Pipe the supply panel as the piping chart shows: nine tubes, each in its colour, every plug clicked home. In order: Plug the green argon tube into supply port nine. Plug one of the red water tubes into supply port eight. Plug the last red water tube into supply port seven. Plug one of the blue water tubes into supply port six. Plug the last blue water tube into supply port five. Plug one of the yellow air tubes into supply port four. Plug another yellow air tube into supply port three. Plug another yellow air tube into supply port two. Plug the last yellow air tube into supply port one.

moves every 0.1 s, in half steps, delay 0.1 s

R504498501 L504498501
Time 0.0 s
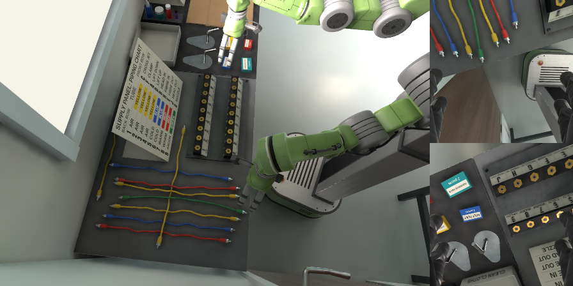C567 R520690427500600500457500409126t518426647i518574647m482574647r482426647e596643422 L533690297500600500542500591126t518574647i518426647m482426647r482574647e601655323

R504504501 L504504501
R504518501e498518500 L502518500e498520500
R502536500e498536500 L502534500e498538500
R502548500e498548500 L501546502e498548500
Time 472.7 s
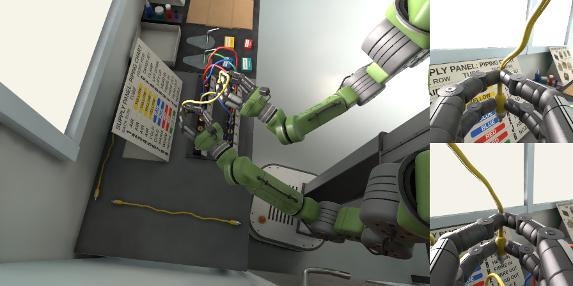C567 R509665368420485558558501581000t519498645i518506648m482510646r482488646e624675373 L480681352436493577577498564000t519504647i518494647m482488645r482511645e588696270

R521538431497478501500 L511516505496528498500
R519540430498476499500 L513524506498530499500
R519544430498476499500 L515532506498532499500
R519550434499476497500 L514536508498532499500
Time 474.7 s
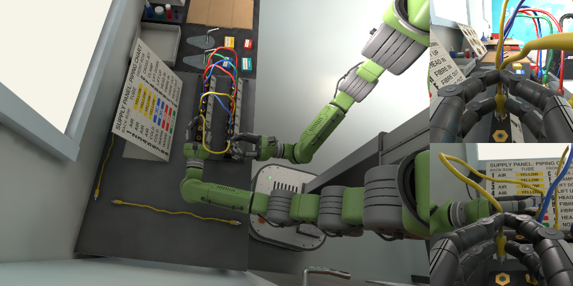C567 R520717340401492510510501599000t519498645i518506648m482510646r482488646e627685383 L490717362509495599600503491000t519503646i518494647m482488645r482511645e555696279

R500500500
L500498500
hold
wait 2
R502506501 L503508499
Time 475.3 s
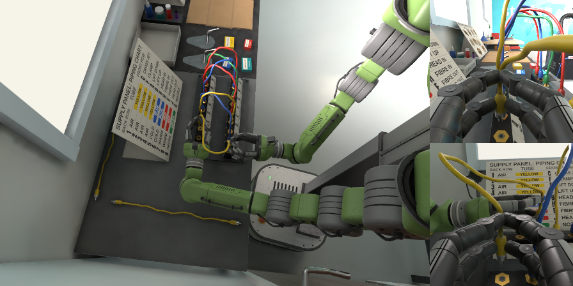C567 R519717340401492510510500599000t519498645i518506648m482510646r482488646e627685383 L490717362509495599600503491000t519503646i518493647m482488645r482511645e555696279

R502516501 L502516501
R500522500 L502520501502500501500
R501520498501500498500 L502520501
R501518498 L504520500
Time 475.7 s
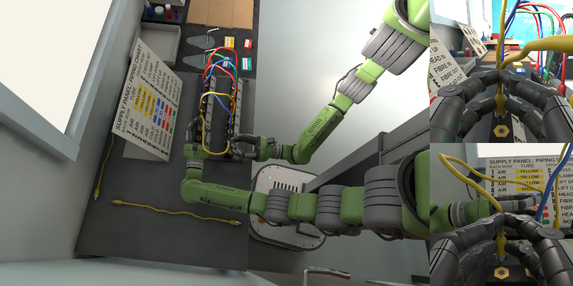C567 R519720340401492510510500599000t519498645i518506648m482510646r482488646e627686382 L490720362509494599600503491000t519503646i518493647m482488645r482511645e553695280

R501514498 L503514499
R502514501 L503514499
R502512501 L501512498
R502508501
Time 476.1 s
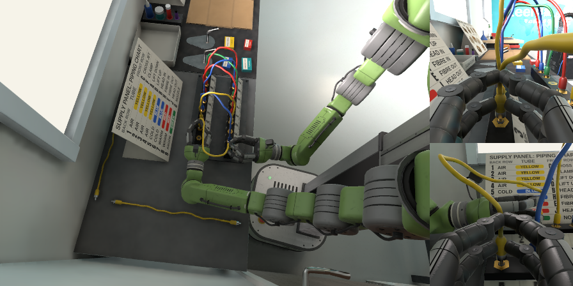C567 R519723340401493510510500599000t519498645i518506648m482510646r482488646e626687381 L490723362509494599600503491000t519503646i518493647m482488645r482511645e552695280

hold
hold
R500510500 L502510501
R500516500 L502516501
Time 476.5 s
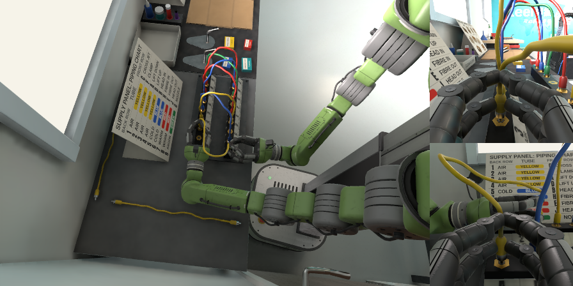C567 R519724340401493510510500599000t519498645i518506648m482510646r482488646e626688381 L490724362509494599600503491000t519503646i518493647m482488645r482511645e551695281

R501522503 L503520499
R501526503 L501524498
R499528502 L501526498
R497522501 L503526499
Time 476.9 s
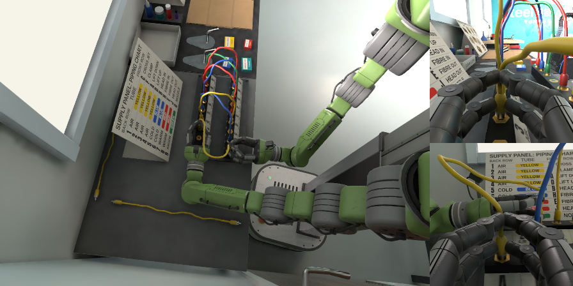C567 R520726339401491510510501599000t519498645i518506648m482511647r482489646e625689380 L490725362509494599600504491000t519503646i518493647m482488645r482511645e549694281

R498522504 L502524501
R497520503500500496500m500452462 L501520498
R497508503 L503508499
R497498503 L503498499
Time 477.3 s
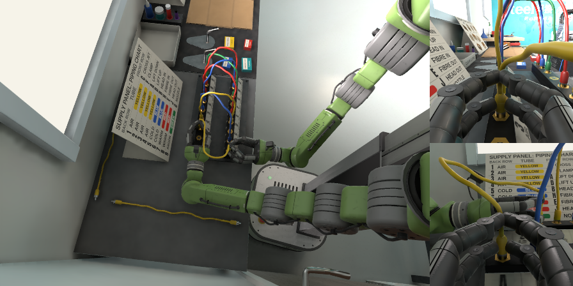C567 R520726339401491511511501599000t519498645i518506648m482511647r482489646e625689380 L490726362509495600600504491000t519503646i518493647m482488645r482511645e549694281

R497496503 L500496500
hold
L503496499
hold
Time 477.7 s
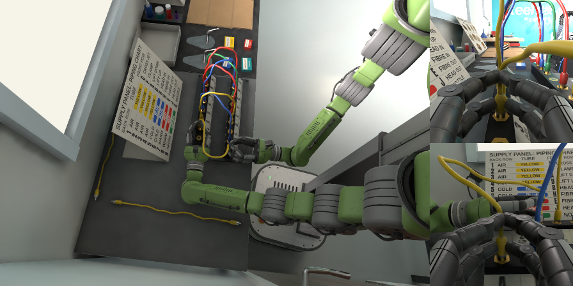C567 R519725340401493510510500599000t519498645i518506648m482511647r482489646e626688381 L490725362509495599600503491000t519503646i518493647m482488645r482511645e551695281

hold
Rt499530478i500452458m500453463r500546465 Lt499467475i500546460m500544467
Rt499521486i500463472m500463475r500536476 Lt499477483i500536473m500535478r500466478
Rt500500497i500489491m500487492r500513493 Lt500498495i500511491m500513494r500488494
Rt500485501i500510498m500506499r500494500 Lt500514500i500490499m500495501r500506501
